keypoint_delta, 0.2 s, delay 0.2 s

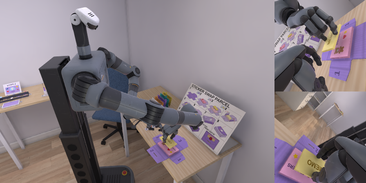R 151 779 742, -13 98 16, -92 -6 -39, 24, tips 16 18 123, 26 71 125, 6 45 64, -14 42 57. L 94 797 843, 28 93 22, -94 23 25, 17, tips 17 -23 107, 26 -68 109, 6 -44 75, -13 -40 66. Base. Camera 852, -2 50 86, 100 5 0

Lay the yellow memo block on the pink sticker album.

R499500497490500493517503505t501502500i500497499m500500500r500500501 L501500498494501502503499500t500500501i500498500m500500500r500500501 B500500500
